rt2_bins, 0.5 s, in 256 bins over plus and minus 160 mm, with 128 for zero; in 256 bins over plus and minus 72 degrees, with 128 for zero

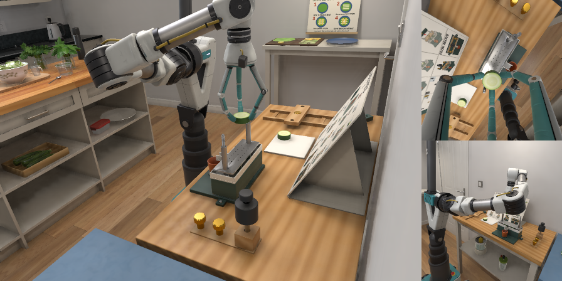R 431 -383 199, 0 1 -100, -100 0 0, 42, tips 0 -27 199, 24 14 199, -24 15 199. Base. Camera 786 -1133 539, -47 76 -44, 87 49 -8

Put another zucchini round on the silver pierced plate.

0 127 126 91 128 128 128 215 128 128 128 127 128 128 129 127 127 128 128 128
